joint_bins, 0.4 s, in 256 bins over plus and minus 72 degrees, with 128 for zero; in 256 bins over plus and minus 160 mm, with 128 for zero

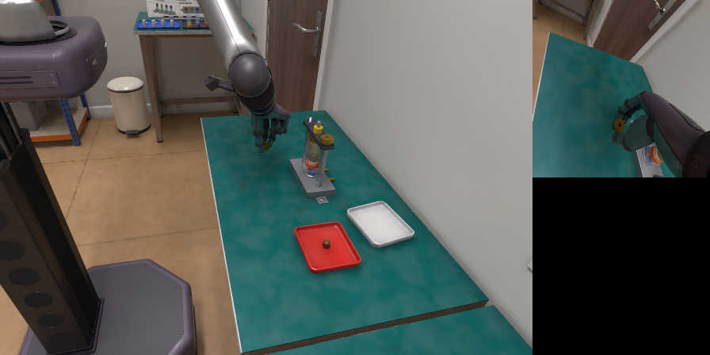R joints -35 85 -56 109 -54 -82 41, 486 15 65, 1 -1 -100, 60 80 0, 19, tips 15 29 124, 23 63 125, 6 63 125, -10 42 56, -22 41 51. Torso joints 819. Base. Camera 306 -677 485, 21 78 -59, 97 -23 5

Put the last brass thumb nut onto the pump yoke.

135 130 118 94 85 105 88 10 128 128 128 128 128 128 128 128 128 128 128 128 128 128 128 129 128 128 128
